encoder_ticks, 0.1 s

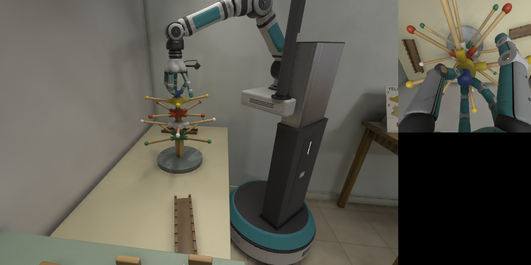R joints -72 30 83 0 67 -12, 242 573 382, 0 0 -100, 10 99 0, 24, tips 0 -19 146, 89 -29 145, 12 17 146, -12 16 146, -90 -29 145. Torso joints 700. Base. Camera -561 1008 576, 75 -52 -41, -57 -82 0
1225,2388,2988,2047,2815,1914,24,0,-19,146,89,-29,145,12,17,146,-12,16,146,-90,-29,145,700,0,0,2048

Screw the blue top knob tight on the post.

1224,2389,2987,2048,2816,2222,9,0,12,123,89,-29,145,-5,-7,127,6,-8,126,-89,-29,145,700,0,0,2048
